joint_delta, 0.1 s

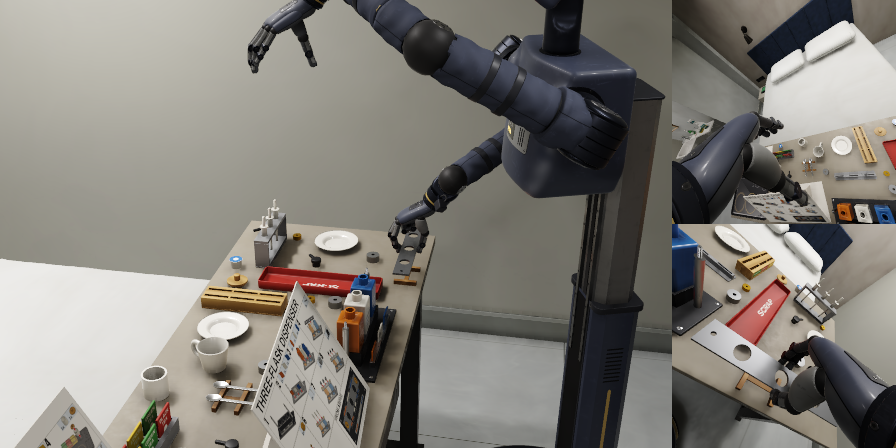R joints -47 38 -1 119 -8 -44 61, 265 -364 90, 0 0 -100, 94 -35 0, 37, tips 15 22 124, 23 74 125, 6 74 125, -10 42 57, -22 41 52. L joints 119 -7 -84 55 -101 91 -119, 590 -110 677, 0 0 -100, -100 0 0, 96, tips 15 12 123, 21 -106 124, 4 -106 125, -13 -107 122, -28 -104 102. Torso joints 891. Base. Camera 711 1638 1183, -11 -89 -45, -99 13 -2

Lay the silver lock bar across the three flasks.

R507517502577524418491486t502521495i499490498m499489497r500500500l500501499 L500500500499500500499500 B500500500
